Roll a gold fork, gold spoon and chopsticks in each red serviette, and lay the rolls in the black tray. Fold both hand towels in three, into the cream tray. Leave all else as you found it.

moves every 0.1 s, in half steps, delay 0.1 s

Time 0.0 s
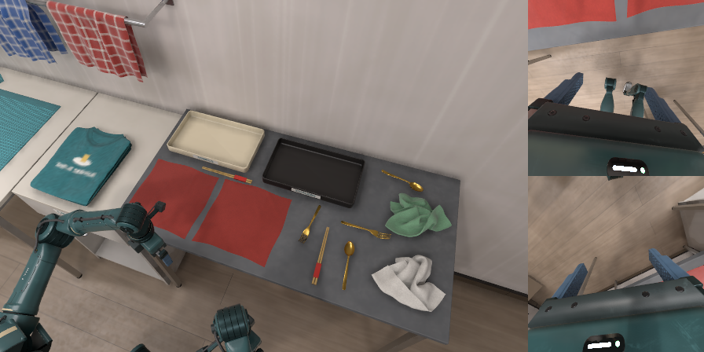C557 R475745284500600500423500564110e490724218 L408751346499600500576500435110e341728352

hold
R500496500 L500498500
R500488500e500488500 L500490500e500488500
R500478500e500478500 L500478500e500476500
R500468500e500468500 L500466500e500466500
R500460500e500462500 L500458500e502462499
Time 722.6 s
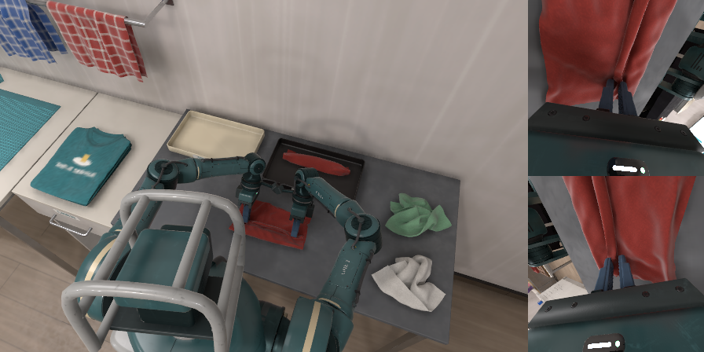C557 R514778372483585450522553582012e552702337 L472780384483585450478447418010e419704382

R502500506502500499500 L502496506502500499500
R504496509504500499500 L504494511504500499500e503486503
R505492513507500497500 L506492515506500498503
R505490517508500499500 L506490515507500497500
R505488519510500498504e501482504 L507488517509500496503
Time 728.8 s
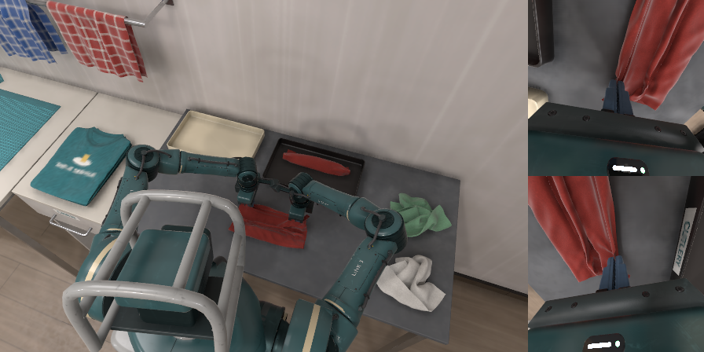C557 R517774384500600500527500596002e562687332 L477774398500600500473500404002e408691385

R496484489504500499500 L496484489e494478502
R497484488504500499500 L495484487504500499500e490486502
R497486486504500499500 L495486487506500498500
R495486487506500498500 L495486487506500498500
R494488485506500498500 L494490485506500500500
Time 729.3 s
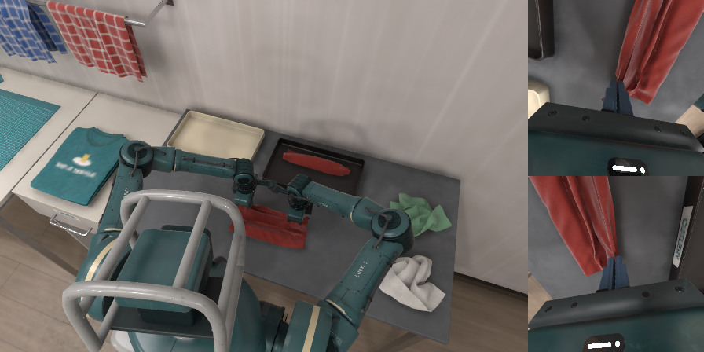C557 R516769381501600503527496596002e564684330 L476770395502600504473504404002e405687385

R496490484506500498500 L493492483
R496492484504500499500 L493492483504500499500
R494494485504500499500 L493492483506500498500
R493494483506500498500 L493494483506500498500
R495494481506500498500 L495494481506500498500
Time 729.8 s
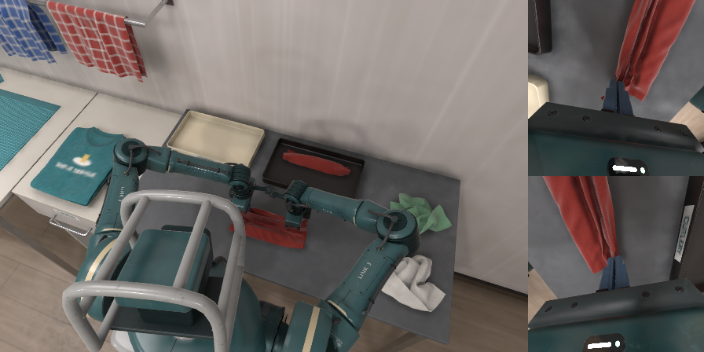C557 R515767377503600508527491596002e566681329 L474767390503600509473509404002e403685385

R494496479506500498500e504484494 L493496481506500500500
R493496481506500498500 L492496480506500500500
R493496481506500498500 L493498481506500498500
R495498481504500499500 L493498481
R495500483504500499500 L493500481504500499500
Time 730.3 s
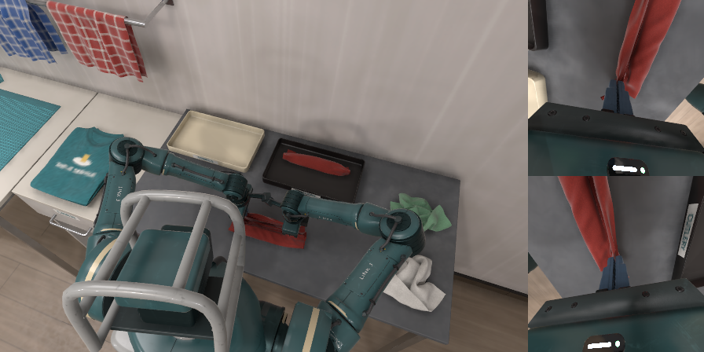C557 R513765371505599514527485595002e567678327 L472766385505599514473515405002e400683385

R493502483506500498500 L493502481506500500500
R493504483506500498500 L493506483506500500500
R493506483506500498500 L493506483506500498500e500496500
R495508483504500499500 L493508481504500499500
R495508483504500499500 L493508483504500499500
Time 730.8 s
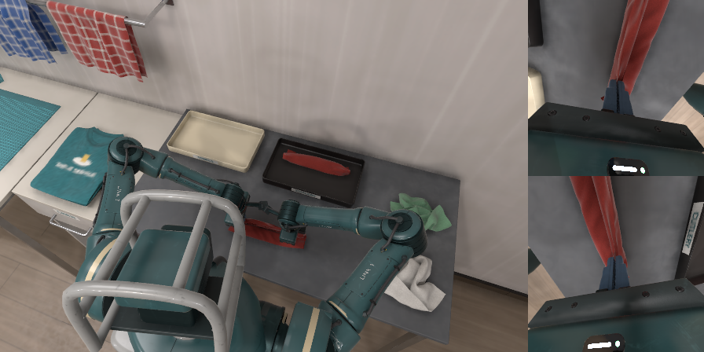C557 R511767366507598519527480594002e568678326 L471767379507598519473520406002e400683384

R493508483504500499500 L495510483504500499500
R494508485504500499500 L493508483
R494510485 L494510485503500501500
R496512484502500499500 L494512485
R496514484502500499500 L494514485502500499500
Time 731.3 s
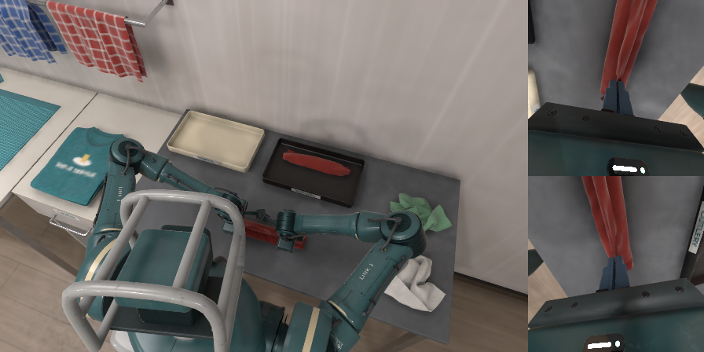C557 R510769362507597522527477594002e568679327 L469770375507597522474523406002e400685385

R497514486 L494514485
R495516487 L494516485502500499500
R495518487502500499500 L495518487
R497520488 L496520489
R498520490 L496520489
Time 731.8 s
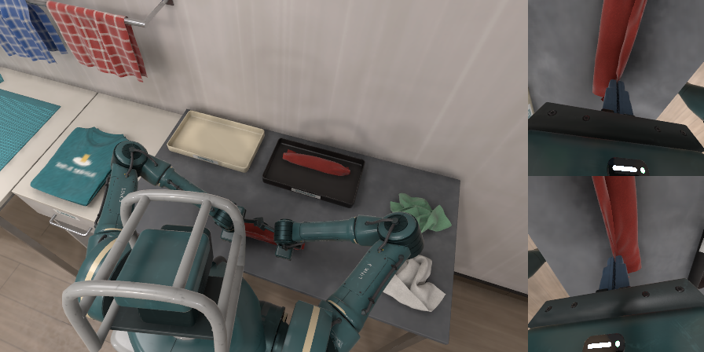C557 R509774358508597523527476593002e567683327 L468775371508597523474524407002e401688385

R499518492 L496520491
R499516492e493508505 L495518493
R499510496e497498503 L497510497e504504499
Le506494500
hold
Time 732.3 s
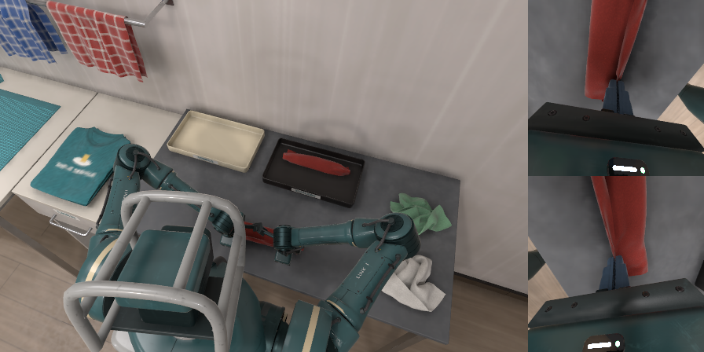C557 R508777357508597523527476593002e567685328 L467778370508597523474524407002e401691385

hold
R501504497498500501500 L499504496
R500506494 L498506494498500501500
R499506492496500500500 L497506493496500501500
R497506493496500500500 L498506494496500501500
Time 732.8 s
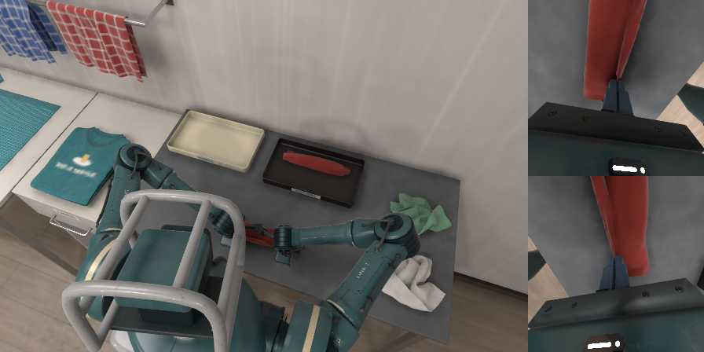C557 R508778356507597521527477594002e566685329 L467779368508597521474523406002e402690385

R498506494496500501500 L496506495496500501500
R498506494498500501514 L496506495498500501514
R500504494498500501505 L498502494501500502506
R498500494500500500503
L501500497500500500494
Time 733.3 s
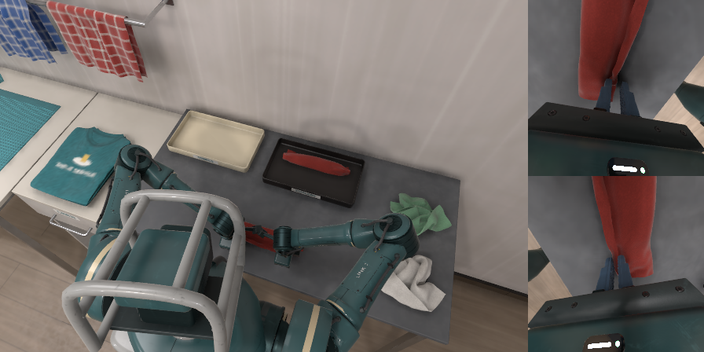C557 R508779354507598519527480594005e566686329 L466780367506598520473521406011e402691385

R497500497500500500507 L499500496500500500504
R498500494 L497500493
R496500491 L496500491
R495500487 L497500486
R494500485 L494500485
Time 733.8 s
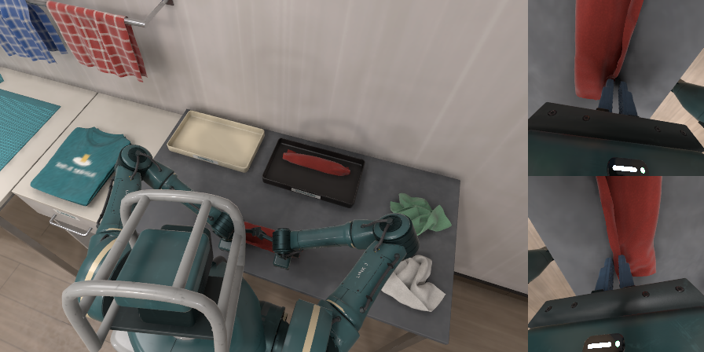C557 R507779352507598520527479594011e566686329 L466780365506598520473521406011e402692385

R494500485 L494500485
R494500485500500500503 L494500485500500500503
R495500487 L497502486
R497498488500500500508 L497500488498500501506
R499490492496500501500 L497488493494500502500
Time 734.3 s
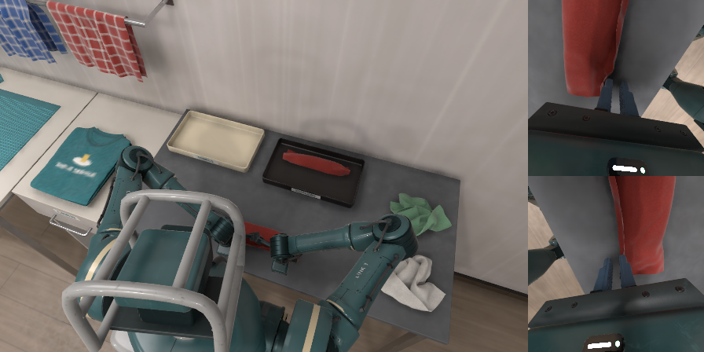C557 R505779349507598520527479594018e566687329 L464780361506598520473521406018e403692385

R499478496491500504510 L498476494490500502510
R497470497487500505500 L499470496488500503500
R500468500485500506510 L499468498487500505510
R507472506487500505500 L501472508487500505500
R514480514491502504510 L501480519489502504510
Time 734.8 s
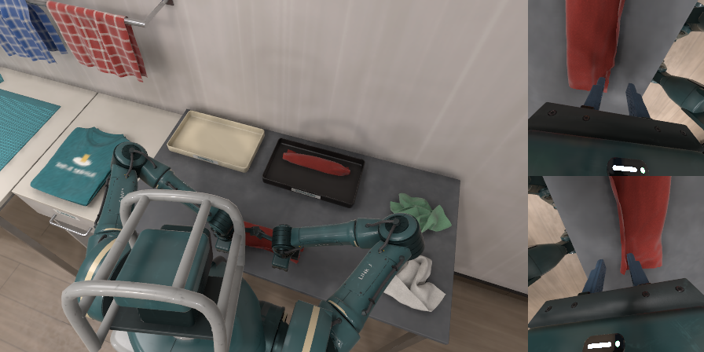C557 R506772348503600509527491596039e569681326 L464773361503600509473510404039e400687385

R525484525493502503500 L499484530490502502500
R532488533493502503510 L499488541493502503511
R536488537493502503500 L499488548494502502500
R538490537494504502510 L499490548494502502511e488486498
R532492533496504500500e504492494 L499492541494502502500
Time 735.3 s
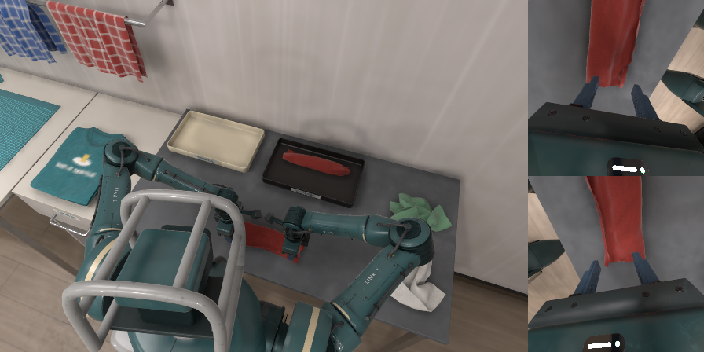C557 R513768356500600502529498596062e572680323 L464769371501600502471503404063e396685384

R525494525496502500500e501490497 L500492532496504501500
R514496514 L501494519
L500500504500500500500
L500500500
R500500500
R501502502 L500502500500500500497
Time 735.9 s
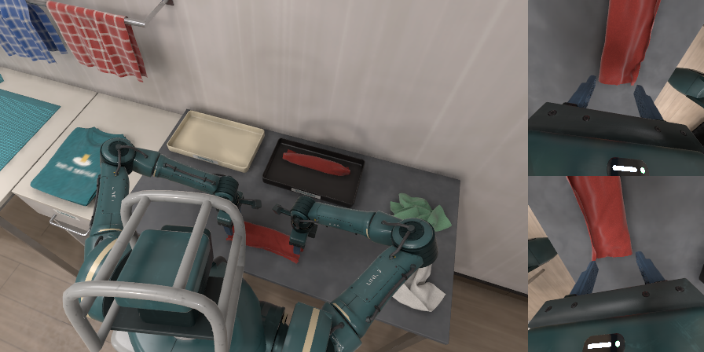C557 R518767360500600500531500595067e573678322 L464768376500600500469500405068e395683384

R503508503 L498508505500500500497
R506514504500500500497 L497514508
R509520507 L495520510
R509522507 L494522513
R507524506 L495522510
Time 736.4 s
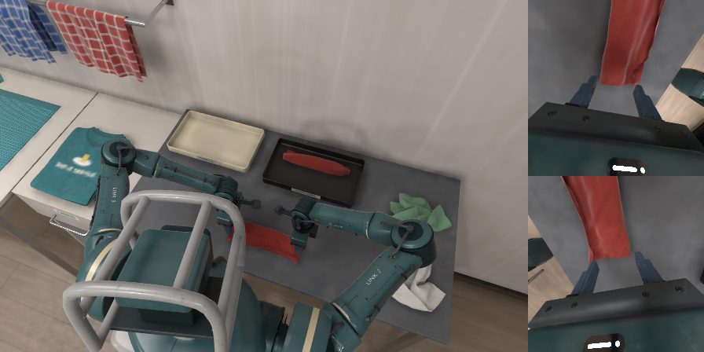C557 R519770361500600500531500595064e573680322 L463771378500600500469500405065e394685384

R506522504 L497522508
R503522503 L500522504
R502522499 L501522502
R500522500 L500522500
R500522500 L500522500
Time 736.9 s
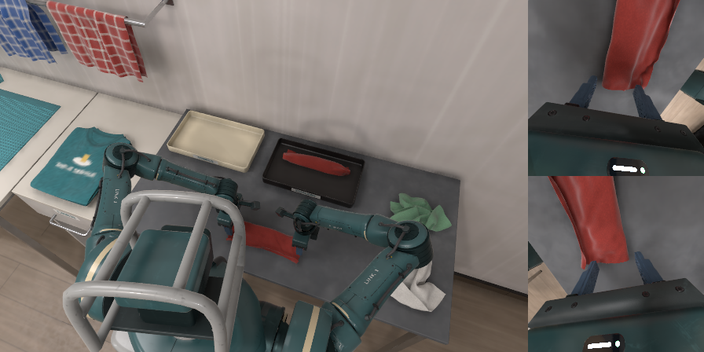C557 R520777362500600500531500595064e572684323 L462778380500600500469500405065e395689384

R500518500 L500520500
R500514500 L500514500
R500508500 L500506500
L500502500
hold
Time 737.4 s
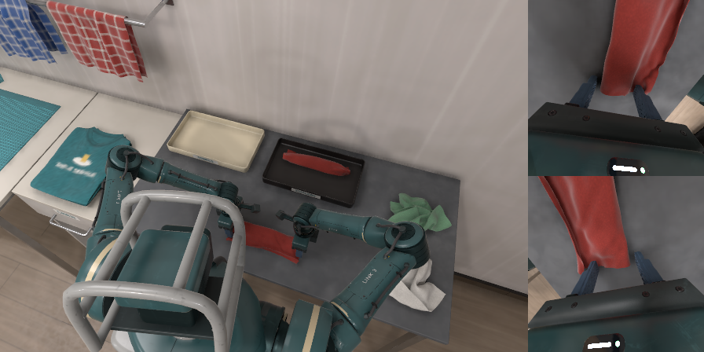C557 R520780362500600500531500595064e571686324 L462781380500600500469500405065e396691384

hold
R500502500500500500497 L500500500500500500497
hold
L500500500500500500497
R500500500500500500497
L500500500500500500497
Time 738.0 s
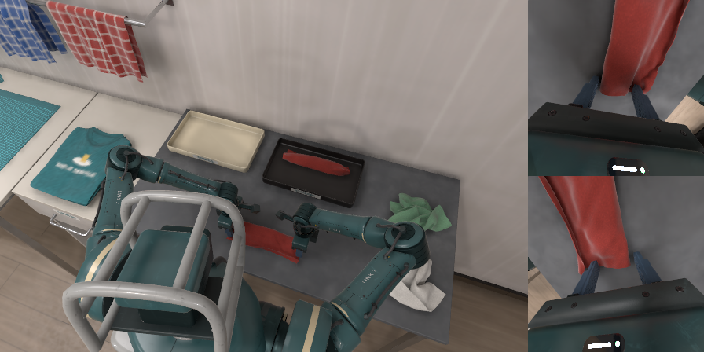C557 R520781362500600500531500595061e571686324 L462781379500600500469500405059e396691384

R501502502500500500497
L500500500500500500497
R500500500500500500497
L500500500500500500497
R500500500502500499497
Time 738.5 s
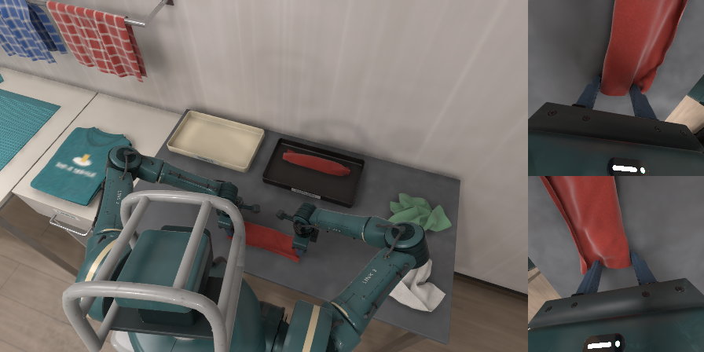C557 R520781362500600499531501595053e571686324 L462781379500600500469500405053e395691384

L500500500500500500497
R500502500500500500497
L500500500500500500497
R501500502500500500497
hold
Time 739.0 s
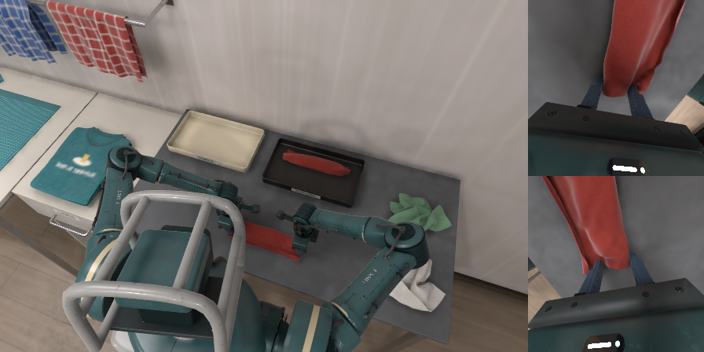C557 R520781362500600500531500595044e571686324 L462781379500600500469500405044e395691384

hold
R500502500
R500502500500500500497 L501500502500500500497
hold
R500500500500500500497 L500500500500500500497
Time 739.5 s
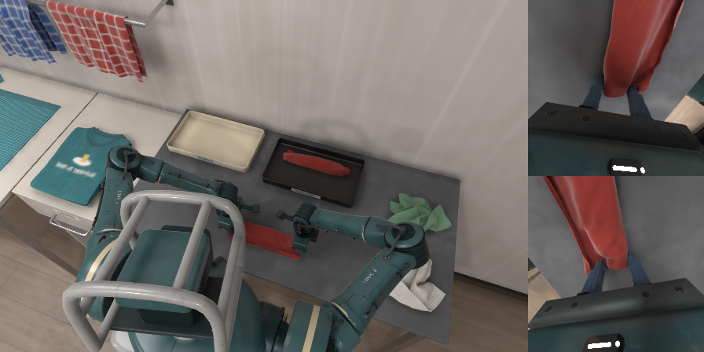C557 R520781362500600500531500595041e571686324 L462781379500600500469500405041e395691384

hold
hold
hold
hold
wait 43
R500502500500500500497 L500500500500500500497
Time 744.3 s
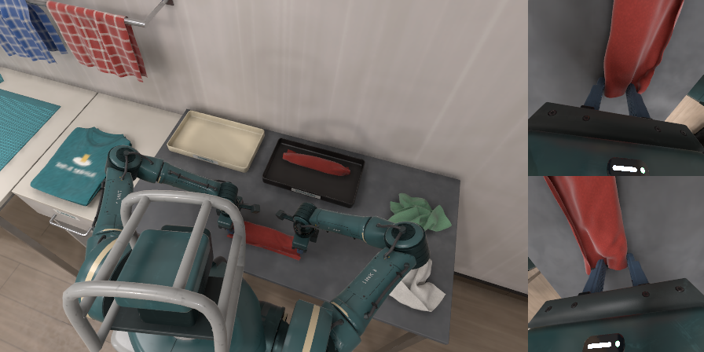C557 R520780362500600500531500595038e571686324 L462781379500600500469500405038e395691384

hold
L500500500500500500497
R500500500500500500497
L500500500500500500497
R501502502502500499497
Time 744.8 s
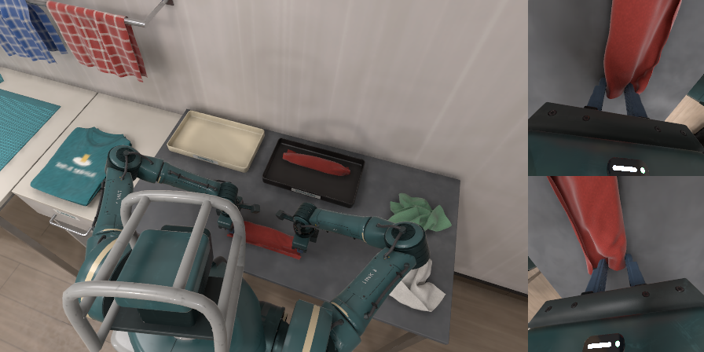C557 R520781362500600499531501595032e572686324 L462781379500600500469500405029e395691384

hold
hold
R500502500500500500497 L501502502500500500497
hold
R500500500500500500497 L502500499500500500497
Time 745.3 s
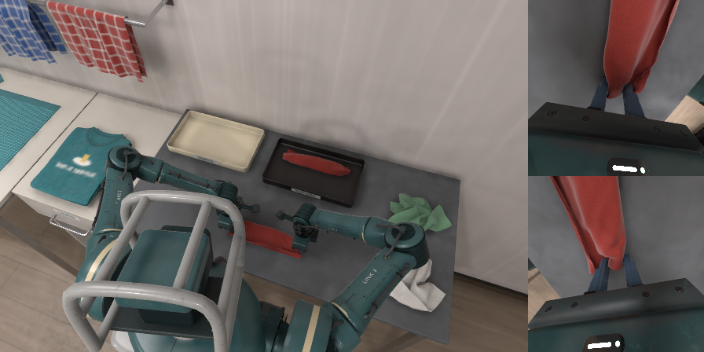C557 R520781362500600500531500595026e572686324 L462781380500600500469500405027e395691384

hold
hold
hold
R500502500500500500497 L500500500500500500497
hold
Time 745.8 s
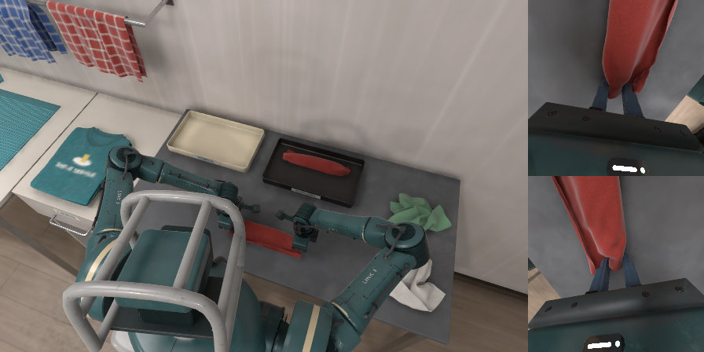C557 R520780362500600500531500595020e572686324 L462781379500600500469500405021e396691384

R500500500500500500497 L500500500500500500497
hold
hold
hold
R500502500500500500497 L500500500500500500497
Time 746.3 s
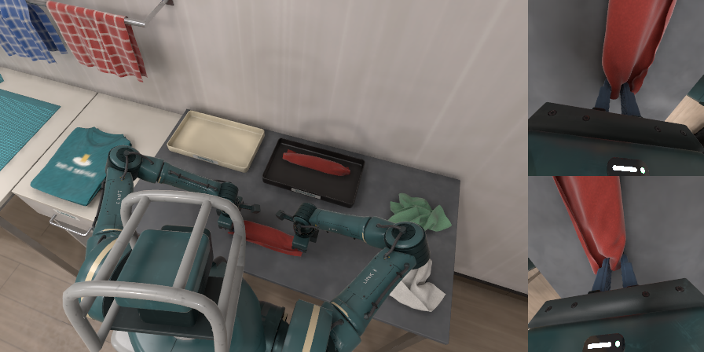C557 R520780362500600500531500595017e572686324 L462781379500600500469500405018e396691384

hold
R500500500500500500497 L500500500500500500497
hold
R500502500500500500497 L500500500500500500497
hold
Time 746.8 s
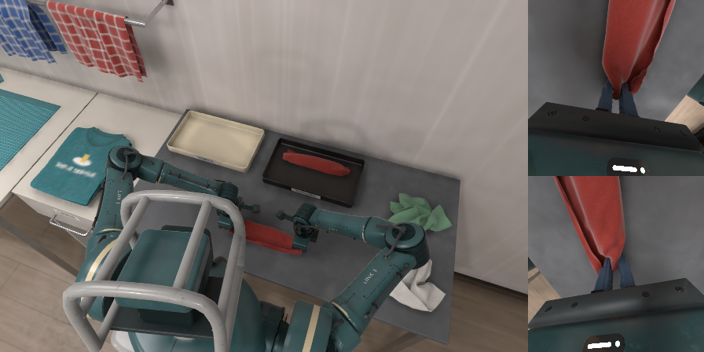C557 R520780362500600500531500595010e572686324 L462781379500600500469500405009e396691384

L500500500500500500497
hold
hold
hold
hold
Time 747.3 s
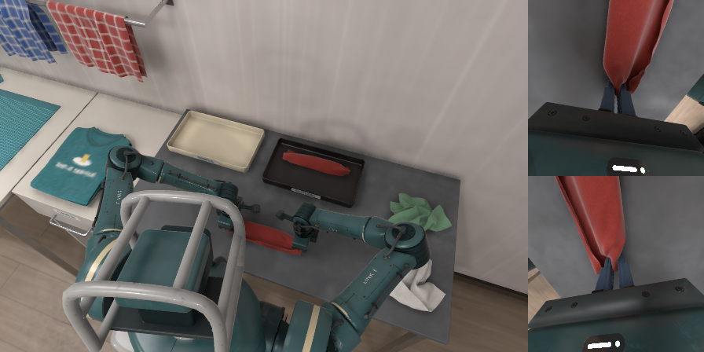C557 R520781362500600500531500595010e572686324 L462781379500600500469500405007e396691384

hold
hold
hold
hold
hold
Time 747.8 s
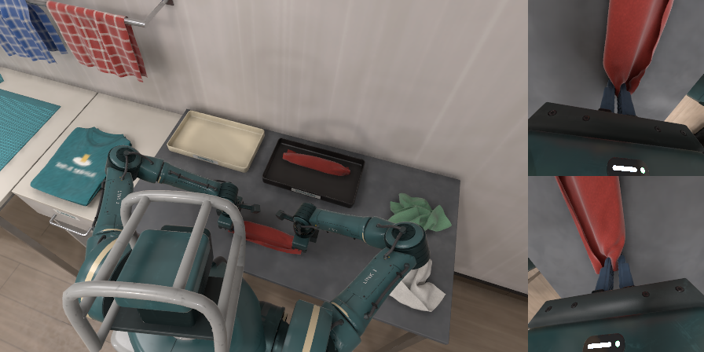C557 R520781362500600500531500595010e572686324 L462781379500600500469500405007e396691384

hold
hold
hold
hold
hold
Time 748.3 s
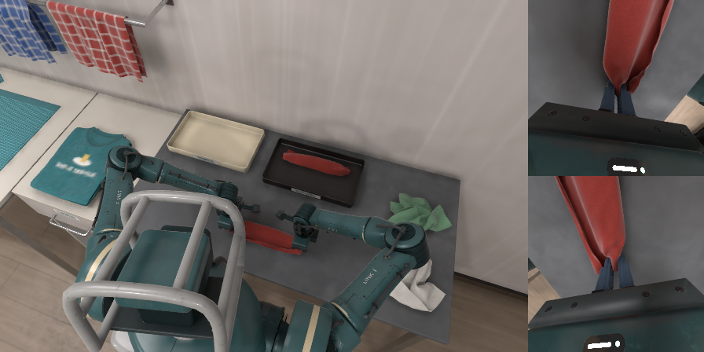C557 R520781362500600500531500595010e572686324 L462781379500600500469500405007e396691384

hold
hold
hold
R500500500500500500497
hold
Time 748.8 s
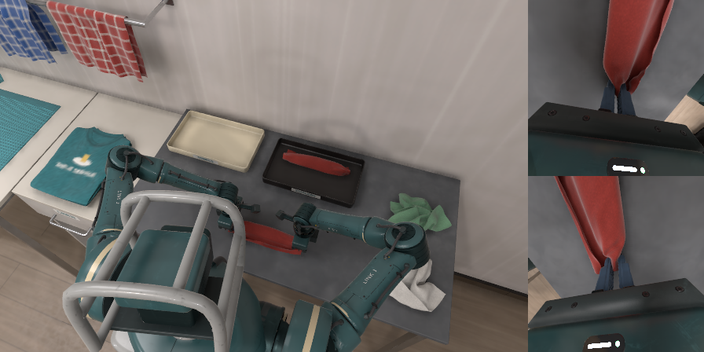C557 R520781362500600500531500595010e572686324 L462781379500600500469500405007e396691384

R500502500500500500497
hold
hold
hold
hold
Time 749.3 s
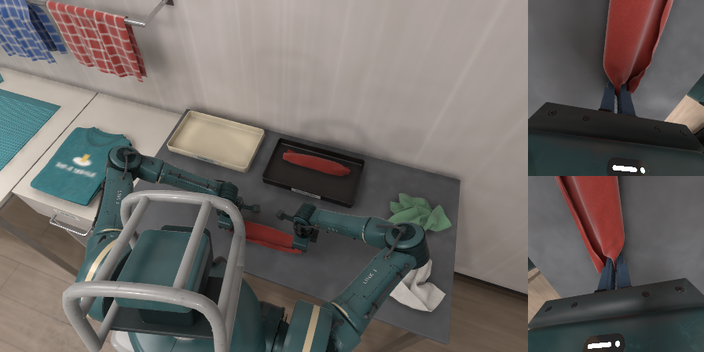C557 R520781362500600500531500595005e572686323 L462781379500600500469500405007e396691384

hold
hold
hold
hold
hold
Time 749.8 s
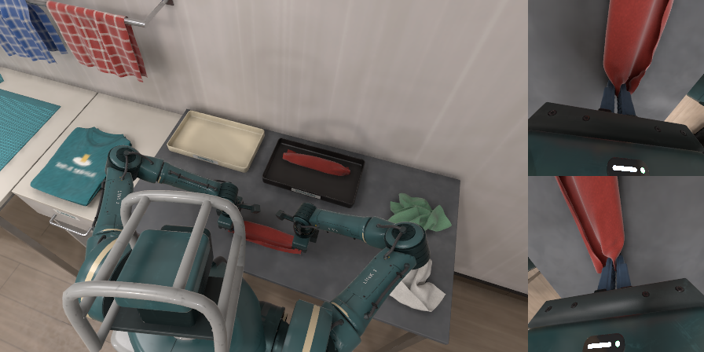C557 R520781362500600500531500595005e572686323 L462781379500600500469500405007e396691384

R500496500 L501498502
R500492500 L501492502
R498490501 L501488504
R498488501 L503486501
R500486500 L501486502
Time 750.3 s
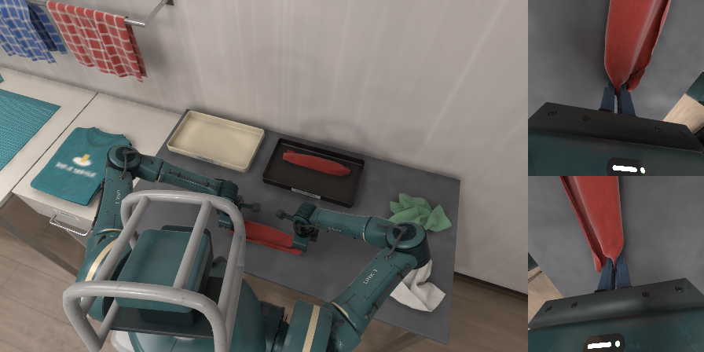C557 R520779362500600500531500595005e572686323 L463780380500600500469500405007e395690384

R499484498 L501486502e498484501
R499484498 L501486502
R500484500 L501484502
R500484500 L501484502
R500486500 L501486502
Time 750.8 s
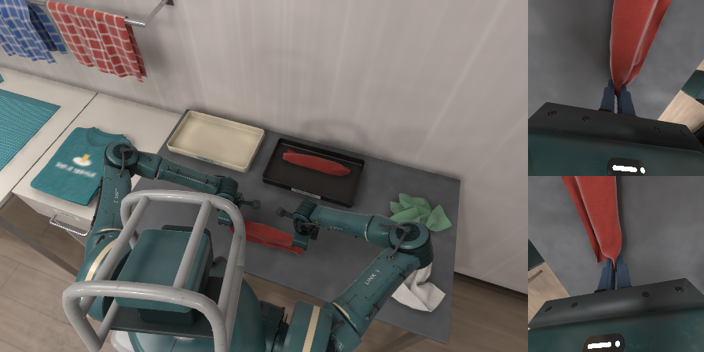C557 R520775362500600500531500595005e572683322 L463775380500600500469500405007e395687384

R500488500 L502488499
R498490501 L502488499
R498494501
hold
hold
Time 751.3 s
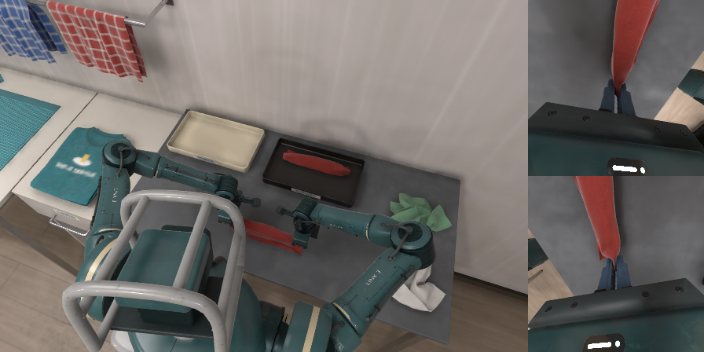C557 R520772362500600500531500595005e573682322 L463773380500600500469500405007e395686384

hold
R501492502 L499492503
R501482504 L500482504
R502476506 L502476506
R504474505 L504474505
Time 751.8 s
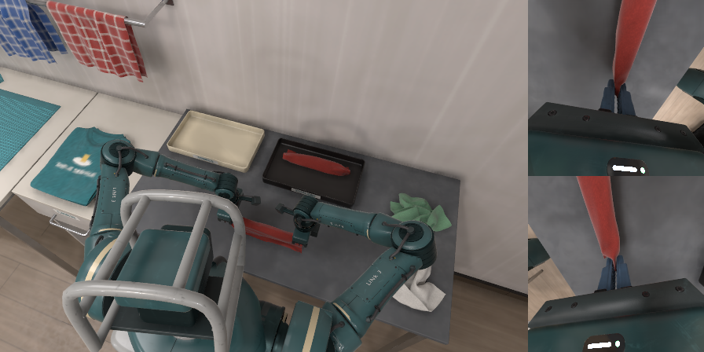C557 R520769363500600500531500595005e573680321 L463770381500600500469500405007e394684384

R503470507e497478499 L503472507
R503468507 L503468507
R503468507 L503468507
R503470507 L503468507
R503470507 L503468507
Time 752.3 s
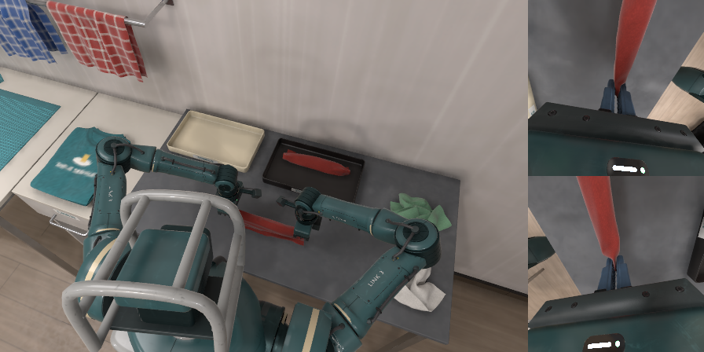C557 R520761364500600500531500595005e573676320 L464762383500600500469500405007e393681384

R503470507 L503470507
R502472506 L502474506
R503474507 L502476506
R502480506 L501478504
R501484504 L500482504e499488498
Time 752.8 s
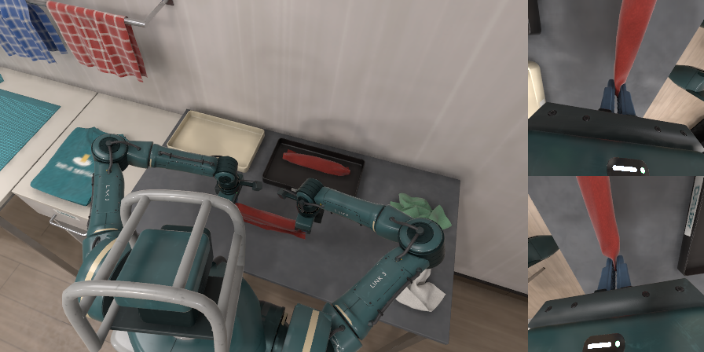C557 R521754366500600500531500595005e574673319 L465755385500600500469500405007e392678383

Le499488498
L500498500
hold
hold
hold
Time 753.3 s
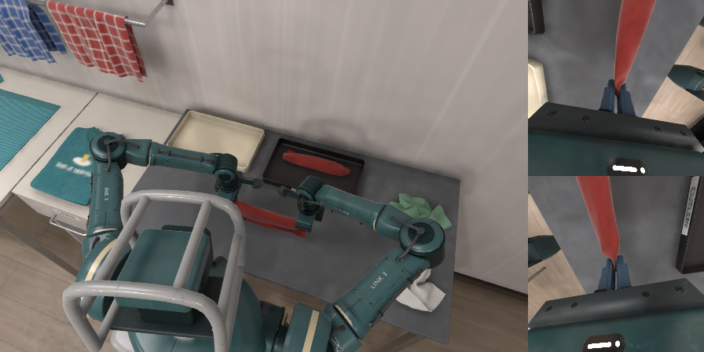C557 R521752367500600500531500595005e574672319 L464753385500600500469500405007e392676383

B501499500
B506493500
R500500500 B514485500
B521477501
B526472501
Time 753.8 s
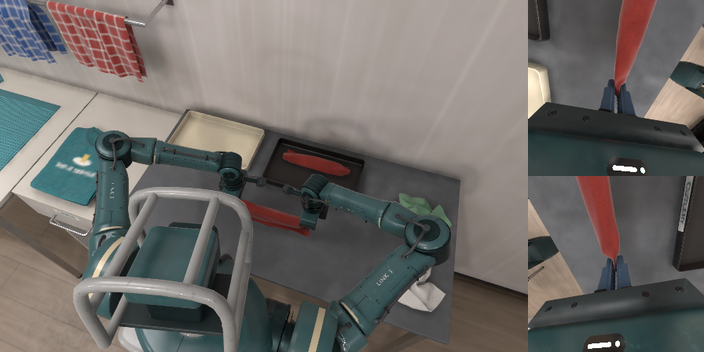C557 R526752369500600500531500595005e577672320 L469753387500600500469500405007e396676384

B528470501
B527471500
B523474500
B518480500
B511488501
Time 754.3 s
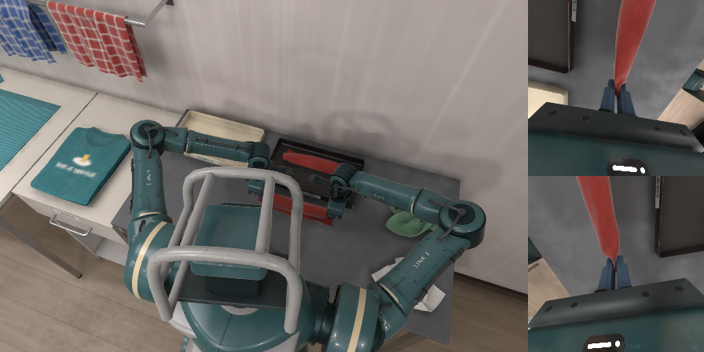C557 R546753378500600500530500595005e597672329 L489753396500600500469500405007e415676393

hold
hold
hold
hold
hold
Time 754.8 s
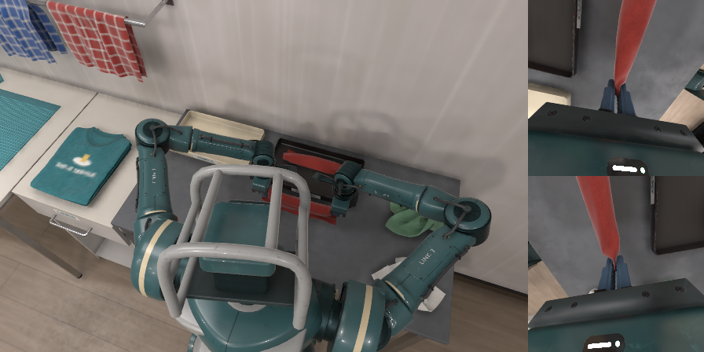C557 R547752378500600500530500595005e600672331 L490753397500600500470500405007e419676394

R504500511 L504500511
R510500524502500499500 L510500524502500499500
R512500532 L512500532
R514502535502500499500 L514500535502500499500
R515502537504500499500 L515500539504500499500
